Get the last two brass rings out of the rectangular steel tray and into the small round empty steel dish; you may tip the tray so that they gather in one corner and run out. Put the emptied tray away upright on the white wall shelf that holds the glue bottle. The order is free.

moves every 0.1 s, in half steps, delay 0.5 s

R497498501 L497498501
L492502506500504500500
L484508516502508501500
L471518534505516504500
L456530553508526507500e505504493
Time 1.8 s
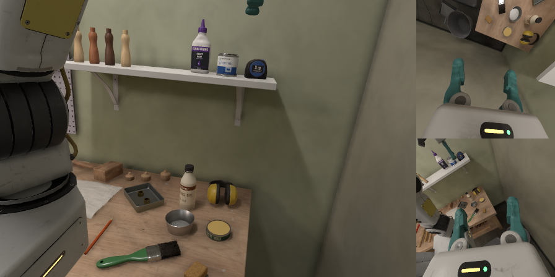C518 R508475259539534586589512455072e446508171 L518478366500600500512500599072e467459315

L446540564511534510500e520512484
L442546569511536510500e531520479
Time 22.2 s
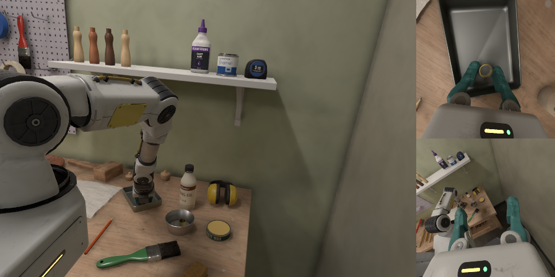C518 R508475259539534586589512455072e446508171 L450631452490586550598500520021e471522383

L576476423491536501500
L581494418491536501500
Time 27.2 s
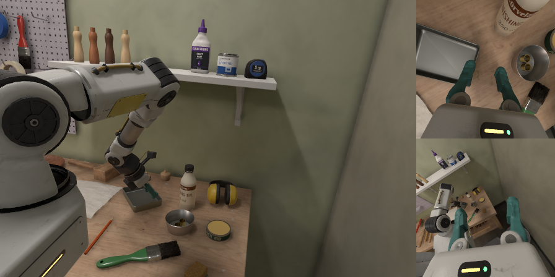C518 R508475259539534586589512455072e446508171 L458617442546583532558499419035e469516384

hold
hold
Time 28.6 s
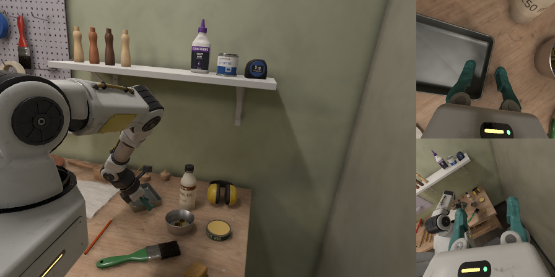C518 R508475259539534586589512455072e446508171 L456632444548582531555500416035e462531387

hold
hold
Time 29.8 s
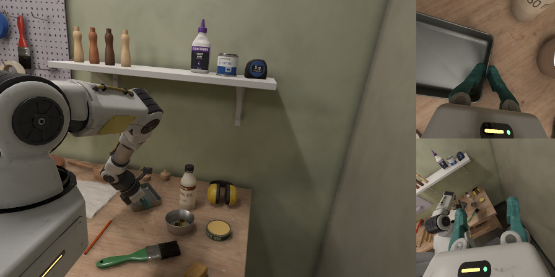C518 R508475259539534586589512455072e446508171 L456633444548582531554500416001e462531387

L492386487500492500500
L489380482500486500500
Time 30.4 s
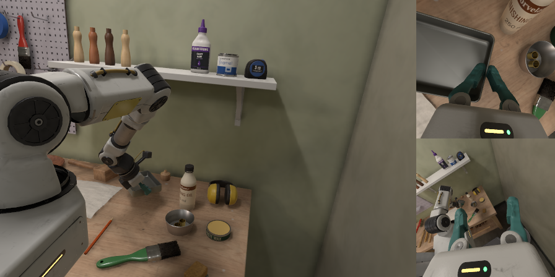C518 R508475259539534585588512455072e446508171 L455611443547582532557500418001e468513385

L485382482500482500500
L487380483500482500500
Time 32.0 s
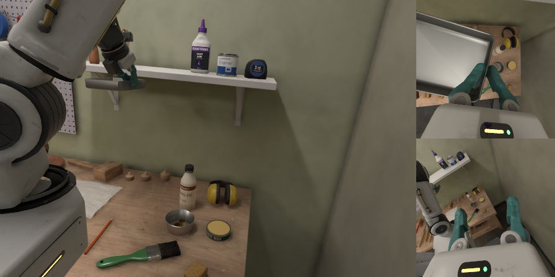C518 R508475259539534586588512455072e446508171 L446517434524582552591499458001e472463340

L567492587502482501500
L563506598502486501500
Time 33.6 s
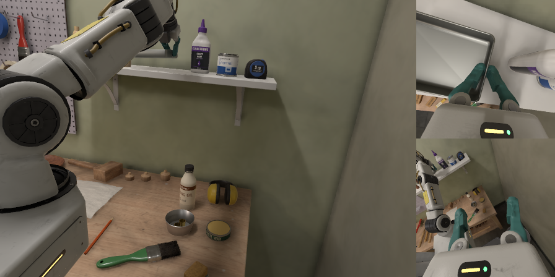C518 R508475259539534586589512455072e446508171 L469499479512582556598500479001e463486377

L494528492
L493536491
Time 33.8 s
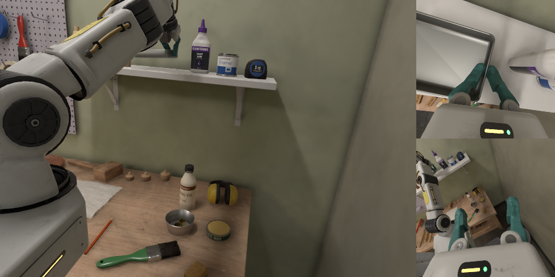C518 R508475259539534586589512455072e446508171 L469499480512582556598500479001e463486377

L494534494
L495524496
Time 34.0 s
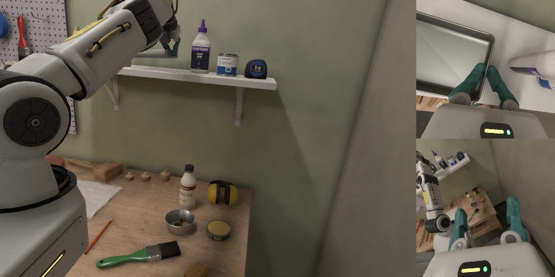C518 R508475259539534585589512455072e446508171 L468500480512582556598500479001e463486377

L497518497
L495516496
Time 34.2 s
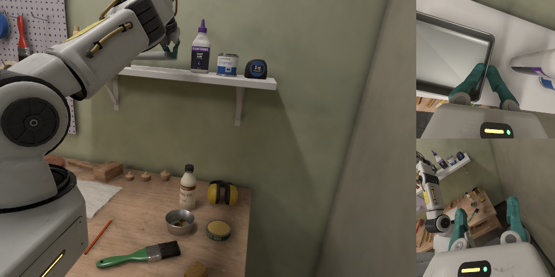C518 R508475259539534585589512455072e446508171 L468503479512582556598500479001e466486376

L498512495
L499506497
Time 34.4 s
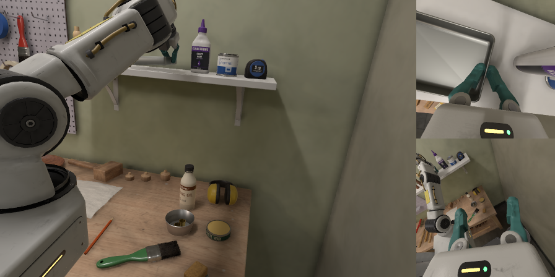C518 R508475259539534585588512455072e446508171 L468507479512582556598500479001e468486374

L499502497
hold
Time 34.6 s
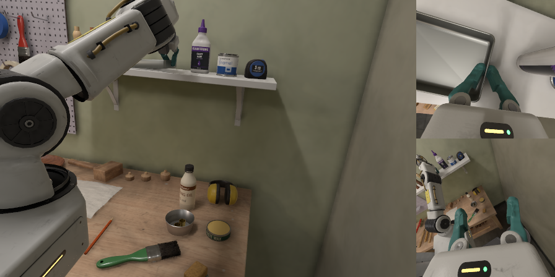C518 R508475259539534585589512455072e446508171 L468509479512582556598500479001e469486374

hold
L498502499500500500518
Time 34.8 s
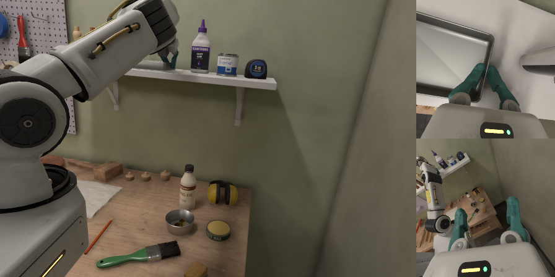C518 R508475259539534585589512455072e446508171 L467510479512582556598500479001e470486373

hold
hold
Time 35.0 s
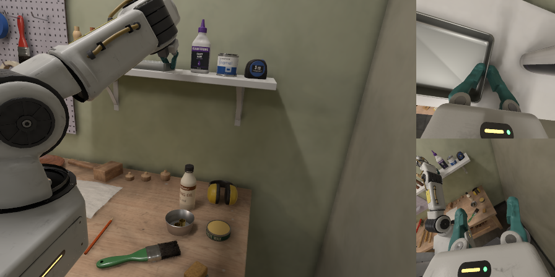C518 R508475259539534586589512455072e446508171 L468510478512582556598500479001e470486374

hold
hold
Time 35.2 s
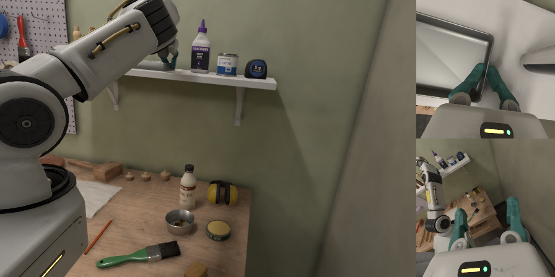C518 R508475259539534586589512455072e446508171 L468510478512582556598500479001e470486373

hold
hold
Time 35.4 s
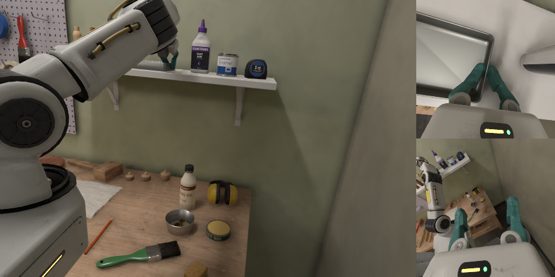C518 R508475259539534586589512455072e446508171 L468510478512582556598500479001e471486373

L498490499
L497476497
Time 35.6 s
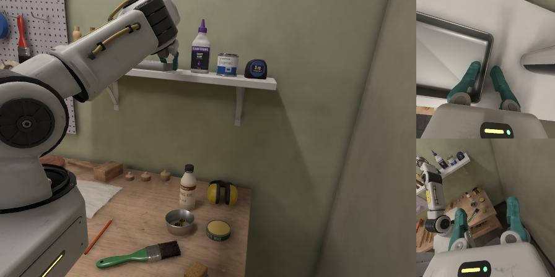C518 R508475259539534586589512455072e446508171 L468511479512582556598500479024e471486373

L496454494
L496440488
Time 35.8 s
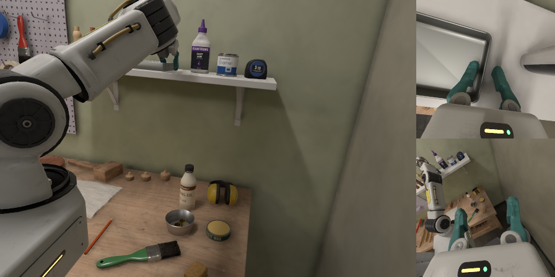C518 R508475259539534586589512455072e446508171 L468511479512582556598500479024e471486373

L492430468503500499500
L487432447503500499540
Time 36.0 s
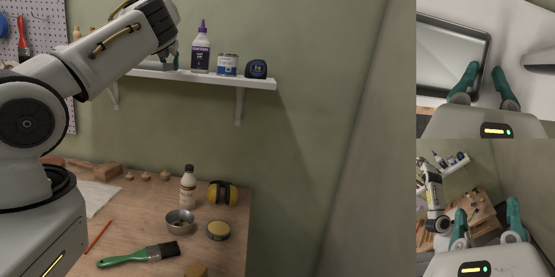C518 R508475259539534586589512455072e446508171 L468510479512582556598500479024e470486374

L484450425504500499540
L482470411504500499540
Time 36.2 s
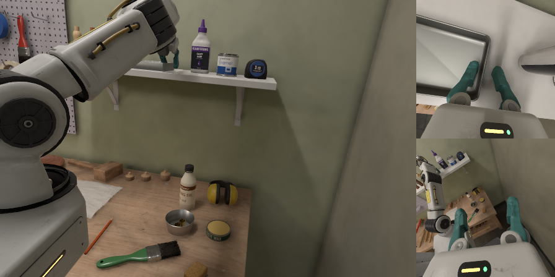C518 R508475259539534585589512455072e446508171 L468507478512582556598500479024e469486374

L479488402503500499540
L479496404502500501524
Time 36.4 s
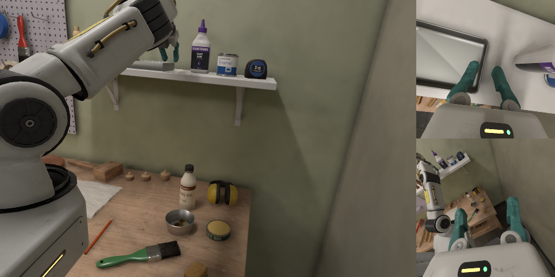C518 R508475260539534585589512455072e446508171 L467500476512582557598500479024e468483373

L481500419
L485502440500500500500e517486445
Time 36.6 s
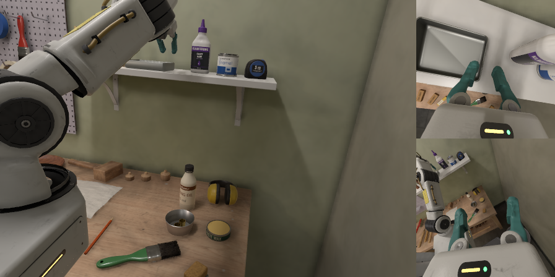C518 R508475259539534585588512455072e446508171 L466494470512581558598500479027e471478366

L488502466
L493500485
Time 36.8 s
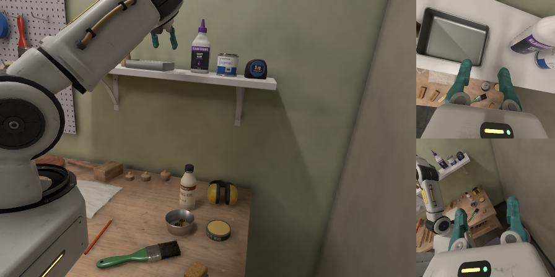C518 R508475259539534585588512455072e446508171 L464493460513579559598500479066e475473356

L498500495
hold
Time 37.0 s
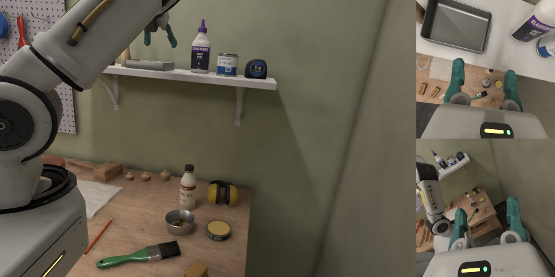C518 R508475259539534586588512455072e446508171 L462493450513579560598500479071e478470347

hold
hold
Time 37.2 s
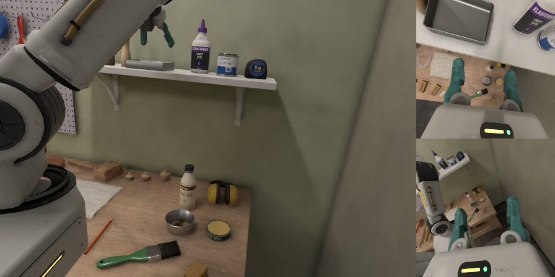C518 R508475259539534586589512455072e446508171 L461493447513579560598500479071e479469344

hold
hold
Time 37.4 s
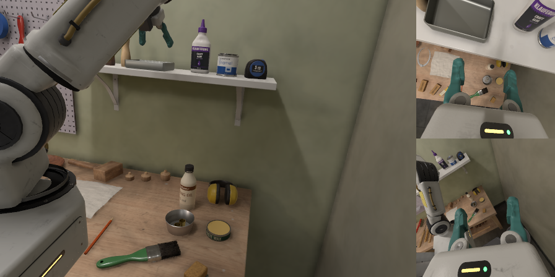C518 R508475259539534586589512455072e446508171 L461493447513579560598500479071e479469343

hold
hold
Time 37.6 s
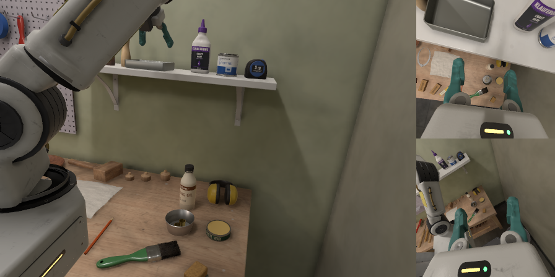C518 R508475259539534586589512455072e446508171 L461493447513579560598500479071e479469343

hold
hold
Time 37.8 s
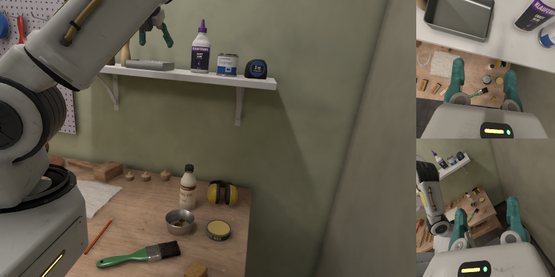C518 R508475259539534586589512455072e446508171 L461493447513579560598500479071e479469343

hold
hold
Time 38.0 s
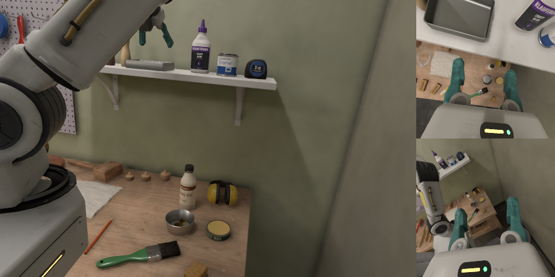C518 R508475259539534586589512455072e446508171 L461493447513579560598500479071e479469343

hold
hold
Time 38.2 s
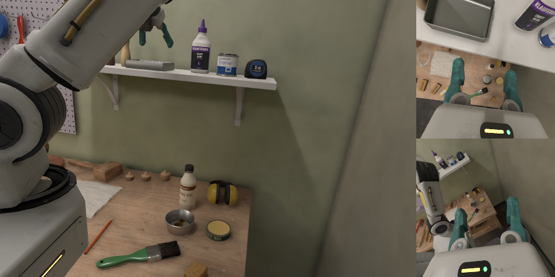C518 R508475259539534586588512455072e446508171 L461493447513579560598500479071e479469343

hold
hold
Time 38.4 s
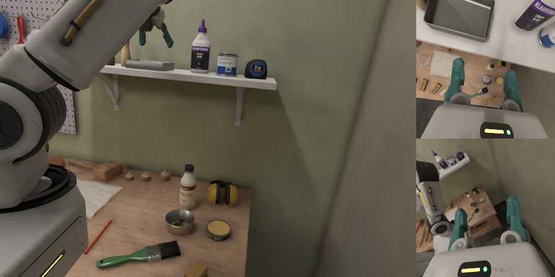C518 R508475259539534586589512455072e446508171 L461493447513579560598500479071e479469343

hold
hold
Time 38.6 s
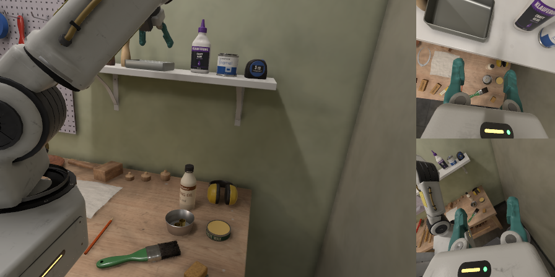C518 R508475259539534586589512455072e446508171 L461493447513579560598500479071e479469343

hold
hold
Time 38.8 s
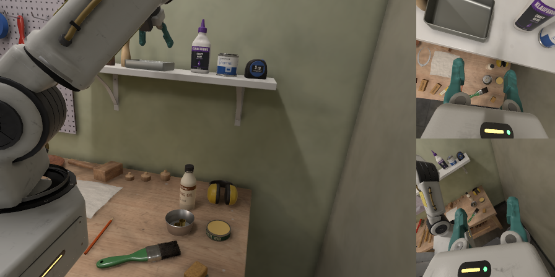C518 R508475259539534586589512455072e446508171 L461493447513579560598500479071e479469343

done
